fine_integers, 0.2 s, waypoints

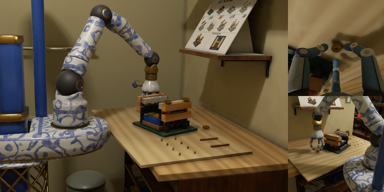R 459 188 51, -1 0 -100, 94 33 -1, 46, tips 0 -31 147, 27 15 147, -27 15 146. Base. Camera -7 -1385 445, 26 95 -20, 97 -26 3
45856,18804,5123,-18169,-25588,65,4571,0,-3089,14661,2678,1548,14709,-2661,1541,14633,0,0,0

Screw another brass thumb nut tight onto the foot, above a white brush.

45873,18912,4099,-18169,-25592,61,4436,0,-3067,14706,2578,1448,14609,-2561,1541,14633,-1,-2,0
